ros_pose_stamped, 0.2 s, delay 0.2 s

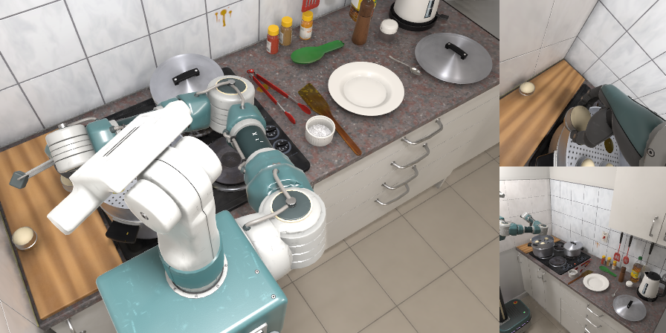R 506 104 252, 1 0 -100, 99 14 1, 48, tips 15 12 124, 24 74 125, 7 75 125, -10 42 56, -22 42 51. Base. Camera -178 56 1084, 49 -30 -82, -52 -85 -1
pose: {position: {x: 0.5057, y: 0.1039, z: 0.2515}, orientation: {x: 0.658, y: 0.753, z: 0.003, w: 0.002}}
gripper: {position: 0.0476}
thumb: {thumb_x: 0.0149, thumb_y: 0.0120, thumb_z: 0.1243}
index: {index_x: 0.0242, index_y: 0.0744, index_z: 0.1253}
middle: {middle_x: 0.0065, middle_y: 0.0748, middle_z: 0.1253}
ring: {ring_x: -0.0101, ring_y: 0.0423, ring_z: 0.0563}
little: {little_x: -0.0218, little_y: 0.0416, little_z: 0.0514}
base: {forward: 0.0000, left: 0.0000, turn_left: 0.000}

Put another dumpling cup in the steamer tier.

pose: {position: {x: 0.5167, y: 0.0288, z: 0.2281}, orientation: {x: 0.688, y: 0.726, z: 0.000, w: 0.001}}
gripper: {position: 0.0331}
thumb: {thumb_x: 0.0160, thumb_y: 0.0249, thumb_z: 0.1226}
index: {index_x: 0.0228, index_y: 0.0689, index_z: 0.1244}
middle: {middle_x: 0.0063, middle_y: 0.0689, middle_z: 0.1243}
ring: {ring_x: -0.0105, ring_y: 0.0419, ring_z: 0.0568}
little: {little_x: -0.0212, little_y: 0.0408, little_z: 0.0520}
